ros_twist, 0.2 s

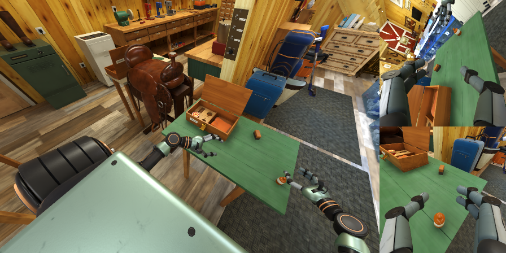R 586 -246 139, 74 56 -38, 64 -76 12, 53, tips 0 -36 146, 12 35 146, -12 34 146. L 464 129 190, 56 -78 -29, -52 -6 -85, 67, tips 0 43 145, 12 -42 147, -12 -41 147. Base. Camera 96 57 758, 54 36 -76, 57 -82 1

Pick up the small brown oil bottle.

right_twist: {linear: {x: 0.015, y: -0.016, z: -0.015}, angular: {x: 0.01, y: 0.01, z: 0.00}}
right_gripper: {position: 0.054}
right_thumb: {thumb_x: 0.000, thumb_y: 0.000, thumb_z: 0.000}
right_index: {index_x: 0.000, index_y: 0.000, index_z: 0.000}
right_middle: {middle_x: 0.000, middle_y: 0.000, middle_z: 0.000}
left_twist: {linear: {x: 0.016, y: -0.017, z: -0.006}, angular: {x: 0.01, y: 0.01, z: 0.00}}
left_gripper: {position: 0.067}
left_thumb: {thumb_x: 0.000, thumb_y: 0.000, thumb_z: 0.000}
left_index: {index_x: 0.000, index_y: 0.000, index_z: 0.000}
left_middle: {middle_x: 0.000, middle_y: 0.000, middle_z: 0.000}
cmd_vel: {linear: {x: -0.021, y: -0.056}, angular: {z: -0.07}}
